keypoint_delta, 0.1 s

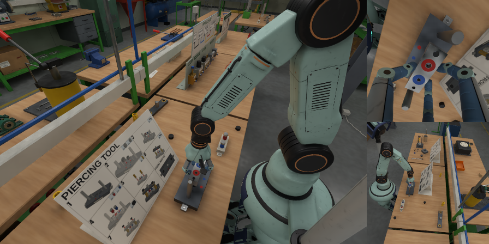R 71 595 399, -1 100 0, -92 -1 38, 41, tips 0 -34 147, 23 13 145, -20 13 146. Base. Camera 704, 2 66 75, 100 -4 0

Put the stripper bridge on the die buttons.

R497503500489499506518501494t500512497i500494499m501491498
